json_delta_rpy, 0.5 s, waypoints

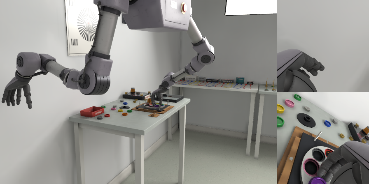R 297 -529 42, 0 0 -100, 97 -24 0, 35, tips 14 21 124, 23 71 126, 5 70 126, -12 42 58, -27 39 53. L 511 317 190, 0 0 -100, -100 0 0, 96, tips 15 12 123, 26 -105 124, 5 -106 125, -16 -106 122, -40 -102 103. Base. Camera -478 850 434, 55 -81 -19, -83 -56 0

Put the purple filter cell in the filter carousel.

{"right": {"position": {"x": 0.0, "y": -0.3, "z": 5.8}, "grip": 0.43, "thumb": {"thumb_x": 0.0, "thumb_y": -3.2, "thumb_z": -0.2}, "index": {"index_x": -0.1, "index_y": 2.9, "index_z": 0.0}, "middle": {"middle_x": 0.0, "middle_y": 6.0, "middle_z": -0.2}, "ring": {"ring_x": 0.1, "ring_y": 0.0, "ring_z": -0.1}, "little": {"little_x": 0.2, "little_y": 0.1, "little_z": -0.1}}, "left": {"position": {"x": 0.2, "y": 0.1, "z": 0.1}}, "base": {"forward": 0.0, "left": -0.1, "turn_left": 0.0}}
